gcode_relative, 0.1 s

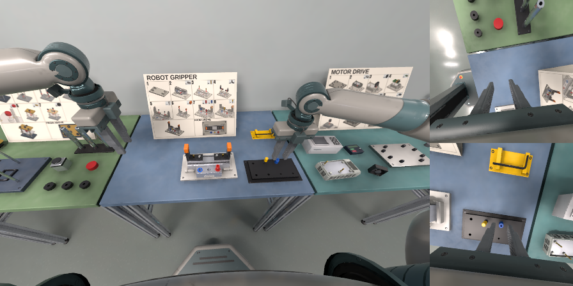R 472 -290 62, 0 0 -100, 0 -100 0, 33. L 482 291 158, 0 0 -100, 100 -3 0, 43. Base. Camera 134 -5 529, 67 -4 -74, -6 -100 0

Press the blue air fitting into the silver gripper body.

T1 G91 G1 X0.0 Y0.0 Z-6.1
